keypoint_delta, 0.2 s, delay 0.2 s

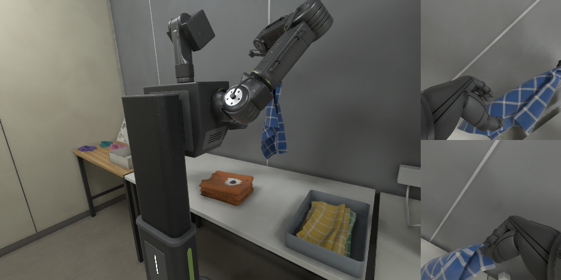R 326 -25 1032, 13 98 11, 74 -17 65, 0, tips 14 28 105, 18 40 105, 4 41 107, -10 38 102, -23 40 91. L 173 199 1102, 75 -2 -67, -67 0 -75, 42, tips 13 -12 105, 17 -66 105, 3 -67 105, -11 -67 102, -23 -69 92. Base. Camera 547, -2 25 97, 100 6 0

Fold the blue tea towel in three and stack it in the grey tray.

R500500500t502531485i498485492m500488493r500500500l500500500 L535493468491498493500498497t500500500i500500500m500500500r500500500l500500500 B500500500
